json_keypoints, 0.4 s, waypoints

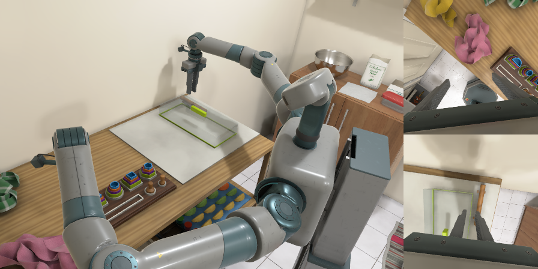R 636 -646 116, -1 1 -100, -37 -93 -1, 26. L 553 367 227, -1 0 -100, 48 -88 0, 128. Base. Camera 86 917 1023, 23 -78 -58, -93 -36 11
{"right": {"points": [636.7, -647.9, 236.0, 644.5, -624.5, 116.2, 627.5, -667.7, 115.7]}, "left": {"points": [553.8, 367.3, 346.6, 588.4, 302.2, 226.4, 517.8, 432.2, 226.7]}, "base": [0.0, 0.0, 0.000]}

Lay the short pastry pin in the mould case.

{"right": {"points": [647.8, -693.5, 197.1, 656.2, -671.9, 77.1, 639.2, -715.1, 77.1]}, "left": {"points": [553.9, 367.7, 346.3, 588.4, 302.5, 226.2, 517.8, 432.5, 226.5]}, "base": [0.1, 0.0, 0.000]}
